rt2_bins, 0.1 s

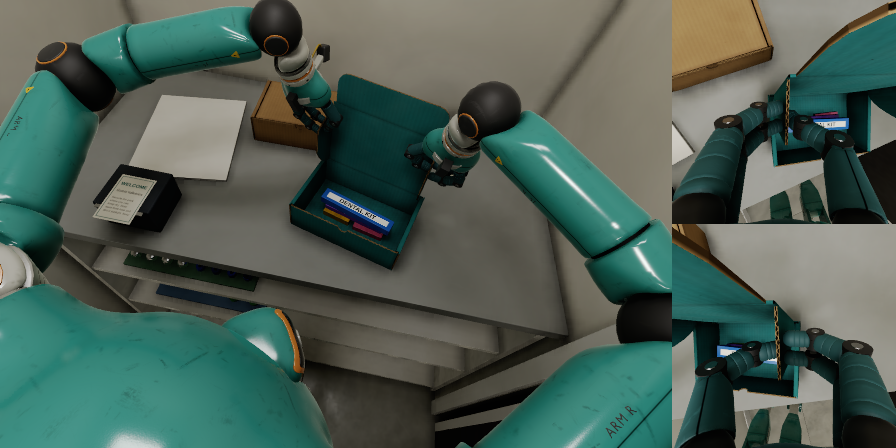R 569 -119 183, 38 16 -91, 7 -99 -15, 0, tips 0 -9 130, 12 7 130, -12 7 130. L 564 107 197, 36 -18 -92, -11 -98 14, 0, tips 0 7 145, 12 -7 146, -12 -6 145. Base. Camera 71 -125 667, 52 19 -83, 44 -89 7

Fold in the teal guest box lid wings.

0 128 125 129 125 128 148 255 128 128 128 128 128 128 128 128 128 129 131 128 131 128 110 255 128 128 128 128 128 128 128 128 128 128 128 128
